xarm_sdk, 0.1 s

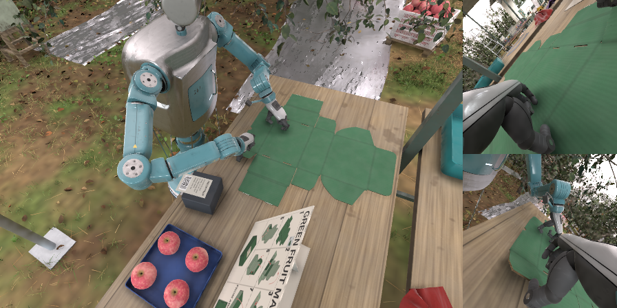R 434 -158 47, 3 16 -99, 17 97 17, 31, tips 16 15 107, 16 78 108, 6 43 74. L 485 69 -1, 2 5 -100, -97 26 -1, 30, tips 15 -16 107, 16 -78 108, 6 -44 74. Base. Camera 698 -720 810, -32 54 -78, 89 44 -6
right.set_servo_cartesian([433.6, -157.6, 46.5, 170.5, 0.2, 169.8])
right.set_gripper_position(273)
right.move_thumb(16.3, 14.8, 107.3)
right.move_index(16.0, 78.1, 107.7)
right.move_middle(6.1, 43.1, 74.5)
left.set_servo_cartesian([485.2, 69.2, -0.6, -179.5, 3.0, -105.1])
left.set_gripper_position(268)
left.move_thumb(14.8, -15.8, 107.0)
left.move_index(15.8, -78.4, 107.6)
left.move_middle(6.1, -43.8, 74.0)
base.move(0.0, 0.0, 0.0)

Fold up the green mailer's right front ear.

right.set_servo_cartesian([434.3, -125.7, 66.6, 170.0, -0.1, 169.8])
right.set_gripper_position(216)
right.move_thumb(15.1, 20.9, 105.0)
right.move_index(16.1, 78.5, 107.3)
right.move_middle(6.1, 43.2, 74.8)
left.set_servo_cartesian([483.3, 68.6, -11.9, -180.1, 2.9, -105.2])
left.set_gripper_position(294)
left.move_thumb(20.8, -12.8, 107.0)
left.move_index(14.9, -81.0, 109.4)
left.move_middle(6.1, -43.8, 74.1)
base.move(0.0, -0.1, 0.0)
